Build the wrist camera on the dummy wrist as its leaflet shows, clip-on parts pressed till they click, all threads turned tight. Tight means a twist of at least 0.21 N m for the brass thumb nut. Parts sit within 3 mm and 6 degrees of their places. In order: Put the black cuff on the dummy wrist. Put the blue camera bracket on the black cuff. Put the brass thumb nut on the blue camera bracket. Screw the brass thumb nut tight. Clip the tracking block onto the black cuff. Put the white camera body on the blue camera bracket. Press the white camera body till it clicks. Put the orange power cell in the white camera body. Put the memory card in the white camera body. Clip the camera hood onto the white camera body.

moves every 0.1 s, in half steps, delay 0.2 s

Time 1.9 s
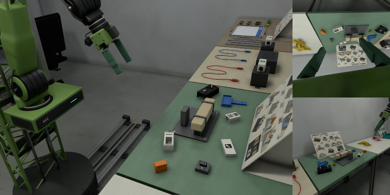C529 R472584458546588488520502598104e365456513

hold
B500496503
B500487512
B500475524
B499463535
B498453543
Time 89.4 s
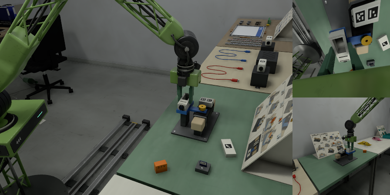C529 R528634472501600501590500456036e436500475

R500534502
R502502500500500500500
hold
hold
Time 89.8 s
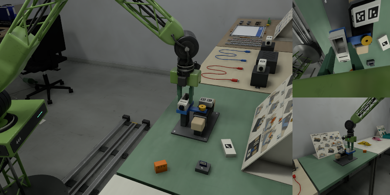C529 R528634472501600500590500456035e436500475

hold
hold
hold
hold
R500504500498500502500
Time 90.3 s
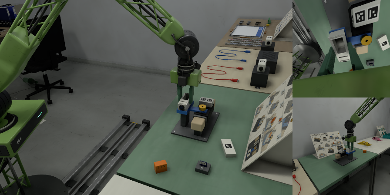C529 R528634472501600500590500456035e436500475

R500502500494500503500
R500502500490500503500
R498504500489500506500
R498508498
R498514500496500503500
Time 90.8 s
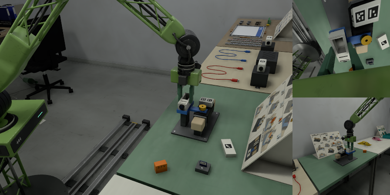C529 R528634472499600496590499456035e437501476

R500520500
R500522500
R500526500
R500528502
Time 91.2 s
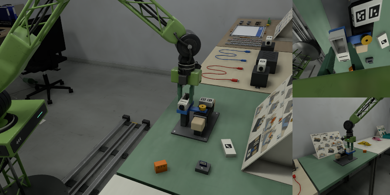C529 R528634472498600494590499456036e437501477

R500534502
R500536502
R502502500
hold
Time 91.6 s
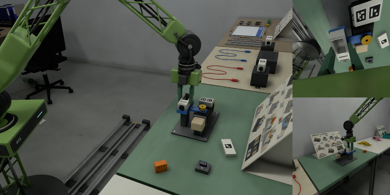C529 R528634472498600493590499456035e438501477

hold
hold
hold
hold
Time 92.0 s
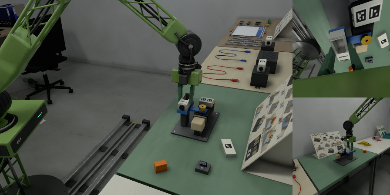C529 R528634472497600493590499456035e437502478

R500500500500500500500
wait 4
R500500500
hold
hold
hold
R500500500500500500511
hold
hold
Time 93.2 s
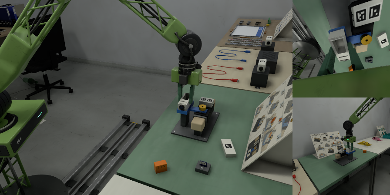C529 R528634472497600492590500456035e437501478

hold
hold
hold
R500502502506500497500
R500502502509500495500
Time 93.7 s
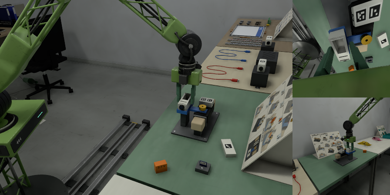C529 R528634472497600492590500456047e437501478

R500500500509500495500
R500498500509500495500
R500498500
hold
